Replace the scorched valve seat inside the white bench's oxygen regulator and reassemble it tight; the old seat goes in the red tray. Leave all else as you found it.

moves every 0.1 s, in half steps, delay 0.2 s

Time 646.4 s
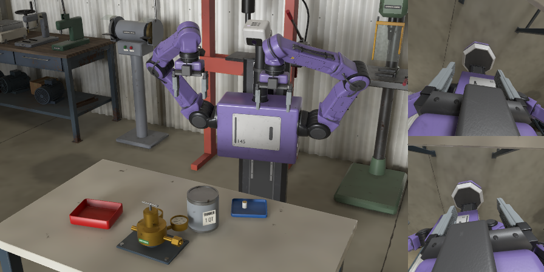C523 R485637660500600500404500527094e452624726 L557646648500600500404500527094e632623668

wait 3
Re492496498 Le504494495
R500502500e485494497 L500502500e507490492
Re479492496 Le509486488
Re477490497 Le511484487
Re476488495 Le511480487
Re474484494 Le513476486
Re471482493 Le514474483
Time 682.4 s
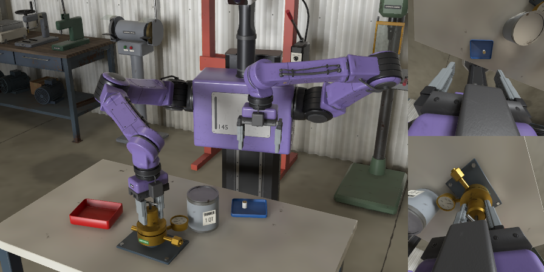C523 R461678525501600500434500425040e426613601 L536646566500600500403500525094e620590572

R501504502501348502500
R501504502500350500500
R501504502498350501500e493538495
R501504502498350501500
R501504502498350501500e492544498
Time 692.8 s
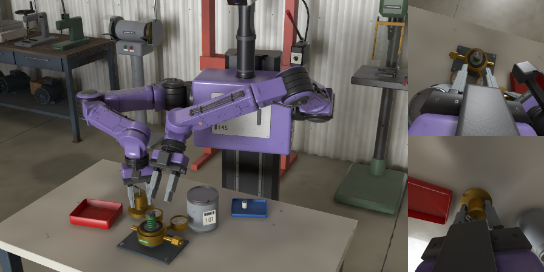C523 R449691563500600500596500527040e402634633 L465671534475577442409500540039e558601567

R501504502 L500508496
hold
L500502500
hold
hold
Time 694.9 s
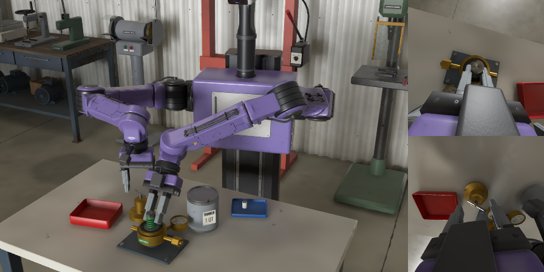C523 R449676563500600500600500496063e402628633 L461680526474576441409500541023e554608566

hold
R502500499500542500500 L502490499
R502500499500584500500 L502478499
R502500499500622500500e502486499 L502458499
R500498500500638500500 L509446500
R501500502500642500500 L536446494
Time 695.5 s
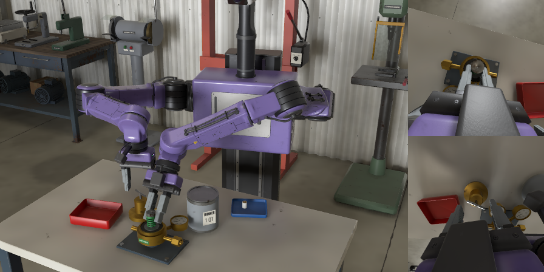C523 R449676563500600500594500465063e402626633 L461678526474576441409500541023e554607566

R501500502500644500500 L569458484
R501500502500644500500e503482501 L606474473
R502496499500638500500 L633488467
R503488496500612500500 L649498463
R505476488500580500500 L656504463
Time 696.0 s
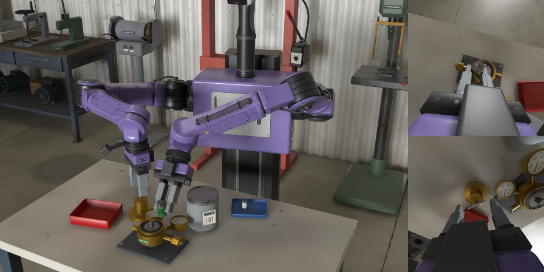C523 R449676563500600500527500404063e402623633 L474670523473576441409500541023e567600563

R514474460500560500500 L656504463e645488488
R524476427502552499500 L659504464
R536482393502552499500 L659504464
R542486371500554500467e566472388 L659506461
R547490359498554501500e579478383 L656506463
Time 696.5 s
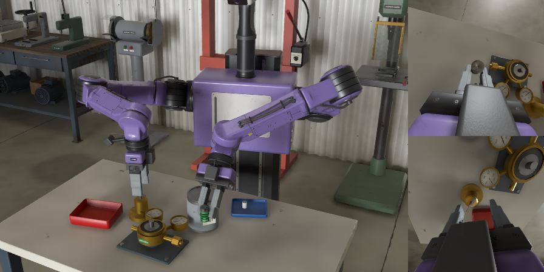C523 R451672555500600500480500402063e406618625 L503671516473576441409500541023e595597561

R547494362498554501500e587486385 L650504465
R543498375498548501500e586494399 L630504471
R535506398498540501500 L607502475
R522514433497526499500 L577502482
R512516464 L549500489
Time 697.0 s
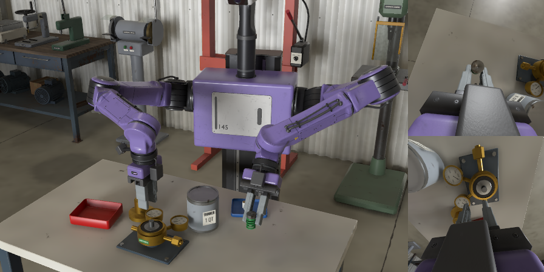C523 R460671530500600501449501414030e422615604 L531672509473576441409500541023e619599566

R504514486 L525500495
hold
hold
hold
R500500500
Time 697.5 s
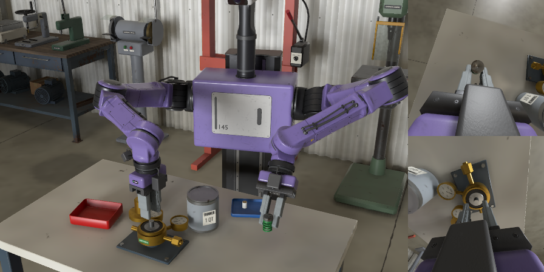C523 R461674525500600500444500417030e425616601 L537672507474576441409500541023e624600568

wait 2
R500512500
R499524498
R499538498
R499544498
R500540500
R501530502
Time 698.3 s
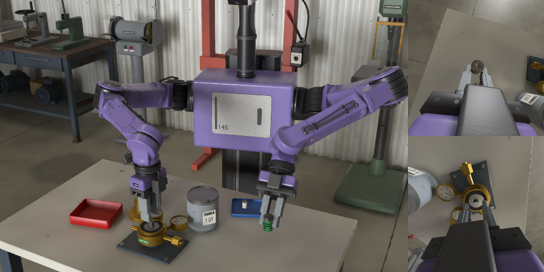C523 R461677525500600500444500417030e425617601 L537672507474576441409500541023e624600568

hold
hold
hold
hold
R500500500500500500470
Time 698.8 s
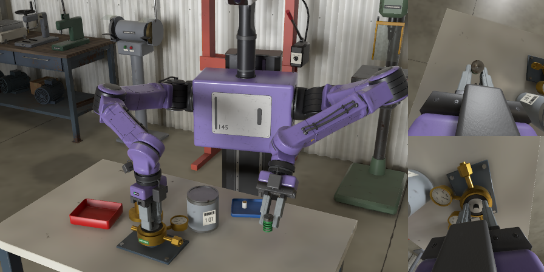C523 R461682525500600500444500417030e425619601 L537672507474576441409500541023e624600568

hold
hold
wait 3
R500486500
R498472501
R486446503e497482506
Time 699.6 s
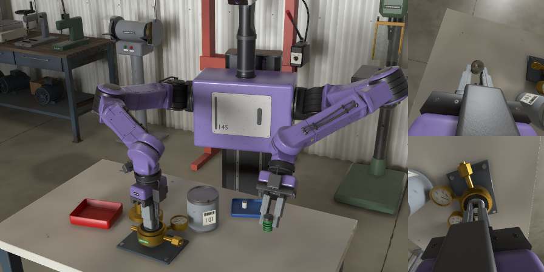C523 R461682525500600500444500417012e425619601 L537672507474576441409500541023e624600568

R470430508e487476518
R432436517e468484534
R397460528e452494550
R369488536e440510561
R361512539
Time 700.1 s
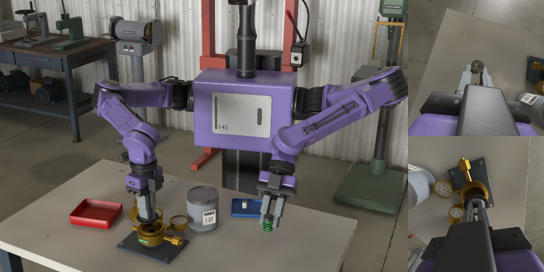C523 R453671527500600500444500417012e421616605 L537672507474576441409500541023e624600568

R373544534
R395576529
R430602518
R460614511e484548511
R482604505e491548500
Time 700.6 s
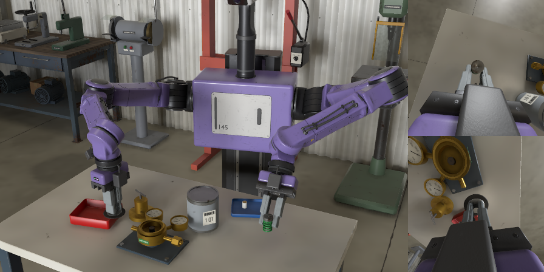C523 R432678533501600500444500417012e412621615 L537672507474576441409500541023e624600568

R495584503
R498556501
R501536502
R500520500
hold
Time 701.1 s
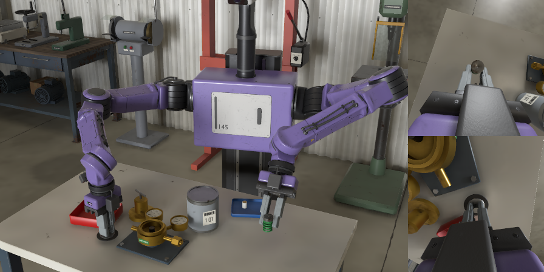C523 R428695534500600500444500417012e410628615 L537672507474576441409500541023e624600568

hold
hold
R501504502500500500512
R501502502
R501490502
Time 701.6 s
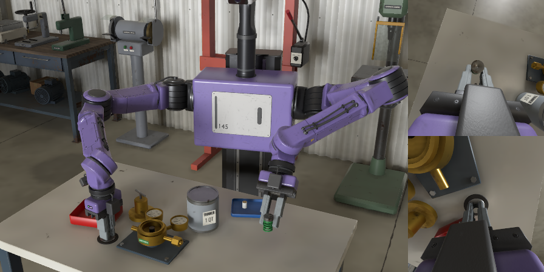C523 R428696534500600500444500417012e411628615 L537672507474576441409500541023e624600568

R501472502
R503448501
R509426500
R530414492
R558416486e521466477
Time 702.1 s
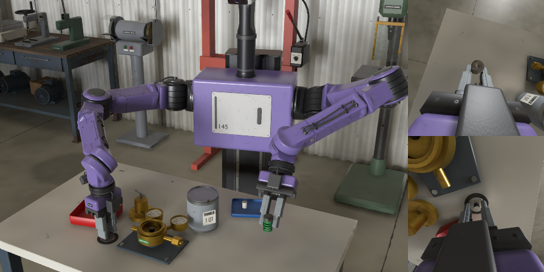C523 R429693534500600500444500417024e410625615 L537672507474576441409500541023e624600568

R590434477e532472464
R614456471500500500496
R626472467
R628484467
R611494473e553490447
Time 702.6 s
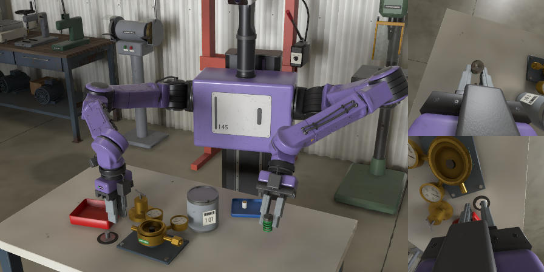C523 R442679530500600500444500417020e416619609 L537672507474576441409500541023e624600568

R589504478
R555512488
R530514492
R512510498500500500500
hold
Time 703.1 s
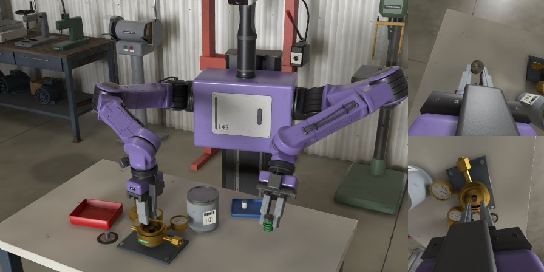C523 R460679525500600500444500417020e424618601 L537672507474576441409500541023e624600568

R500502500
hold
hold
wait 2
R500510500
R498518501
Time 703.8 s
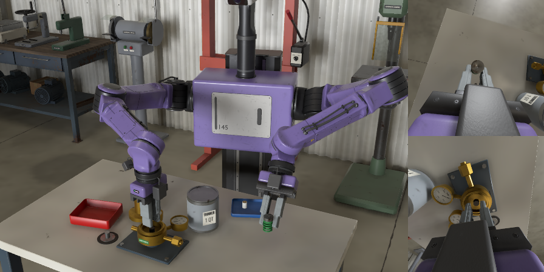C523 R461680525500600500444500417020e425618601 L537672507474576441409500541023e624600568

R498528501
R500530500
R500526500
R500520500
R500512500
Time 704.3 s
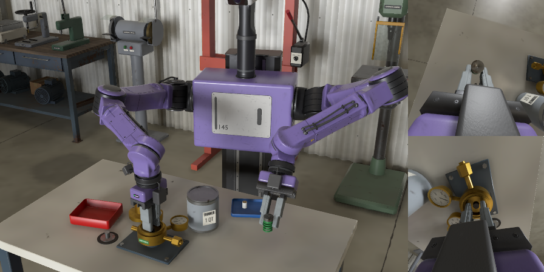C523 R461685525500600500444500417020e425620600 L537672507474576441409500541023e624600568

hold
hold
hold
R500500500500500500480
hold
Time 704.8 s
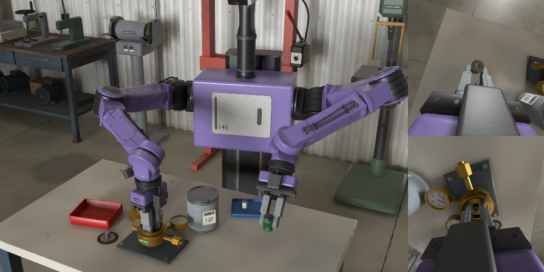C523 R461686525500600500444500417020e425621600 L537672507474576441409500541023e624600568

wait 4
R500488500
R500474500
R500452500e500484504
R498426501e501472506
R496408505e499466510
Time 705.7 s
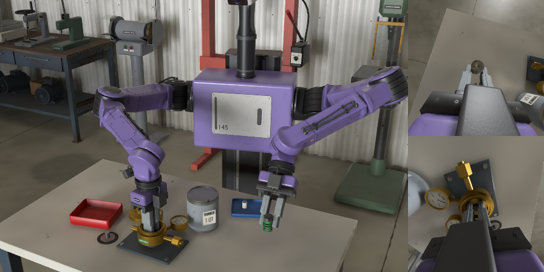C523 R461686525500600501444501417013e425620600 L537672507474576441409500541023e624600568

R485410515e490464519
R457444533e467478539
R425476554e443492562
R401500573e425506583
R390510586e420514595
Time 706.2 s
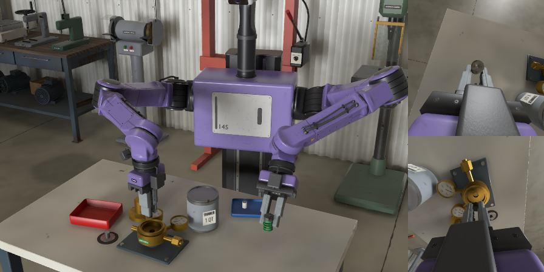C523 R458671527500600499444499417013e421615605 L537672507474576441409500541023e624600568

R386514591e424520602
R385516589e432522604
R385518589e440526607
R385520589e448532607
R385522589
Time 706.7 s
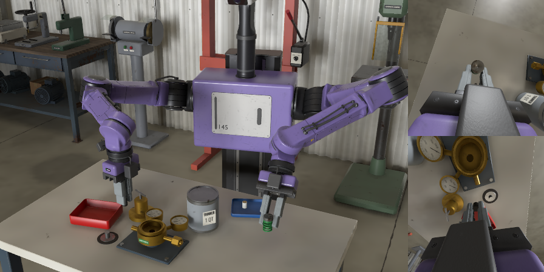C523 R435673545500600499444500417013e407618625 L537672507474576441409500541023e624600568

R391528584
R415544566
R444554543
R471552523
R487538510
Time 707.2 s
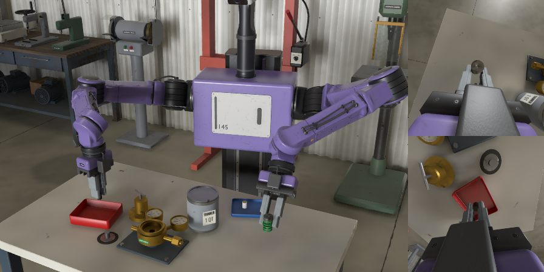C523 R417679559500600499444500417013e400624642 L537672507474576441409500541023e624600568

hold
hold
hold
hold
R502514499
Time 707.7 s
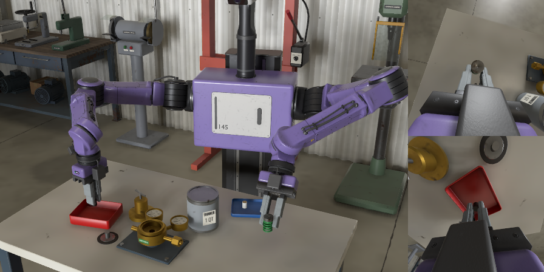C523 R414685561500600500444500417013e400626643 L537672507474576441409500541023e624600568

R502530499
R501546502
R500554500
R500548500
R500538500
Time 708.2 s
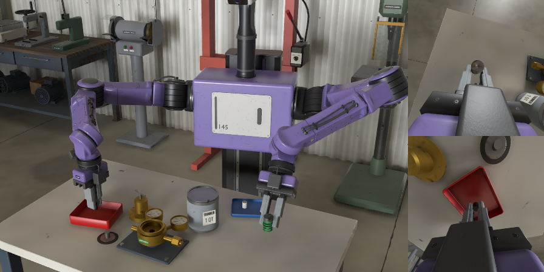C523 R414690561500600500444500417013e400627643 L537672507474576441409500541023e624600568

hold
hold
hold
hold
R501504502502500499515
